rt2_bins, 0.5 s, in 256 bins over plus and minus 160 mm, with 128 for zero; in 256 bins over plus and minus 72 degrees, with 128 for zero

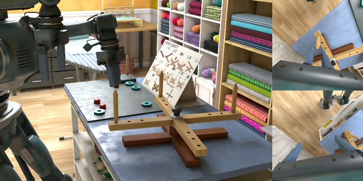R 353 -326 360, 0 0 -100, 0 100 0, 110. L 470 -71 250, 14 -6 -99, 35 94 -1, 24. Base. Camera 744 -1241 634, -16 93 -33, 99 17 0

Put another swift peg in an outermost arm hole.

0 128 128 128 128 128 128 0 128 128 128 128 129 128 255 128 128 128
